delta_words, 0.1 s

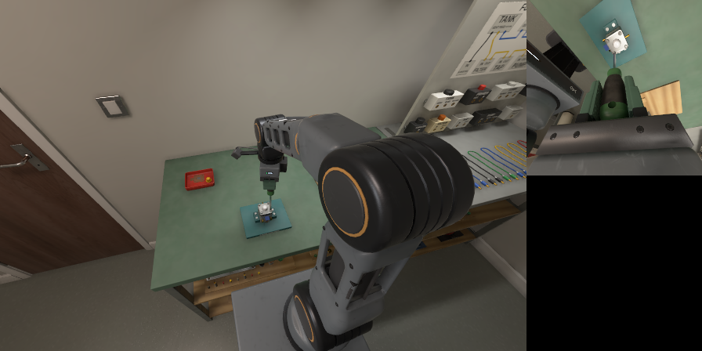R 20 474 417, 0 100 0, 7 0 100, 31. Base. Head -15 47. Camera 714, 0 73 68, 100 0 0

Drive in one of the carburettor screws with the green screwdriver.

R right 1 near 4 ccw 29 close 8
